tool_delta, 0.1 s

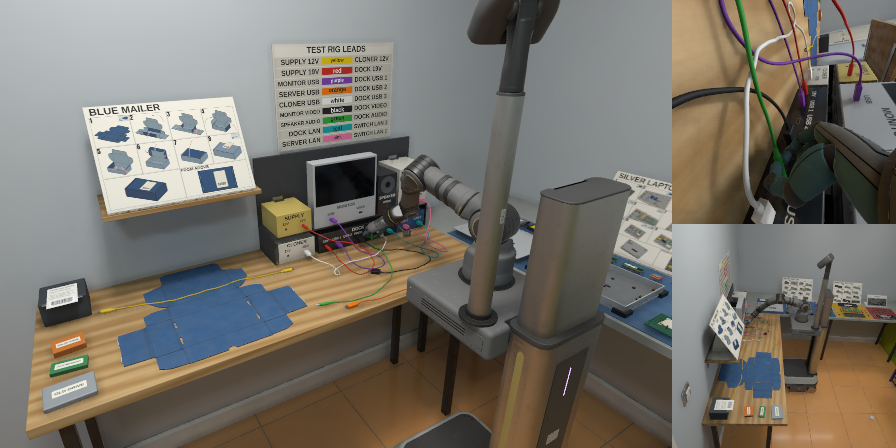R 132 729 1552, -16 78 60, -97 -1 -24, 0, tips 20 30 90, 16 46 91, 6 38 53. Base. Camera 753, 0 40 92, 100 1 0

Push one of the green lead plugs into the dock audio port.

R500500500500500500501t499509495i501494497m500500499 B500500500
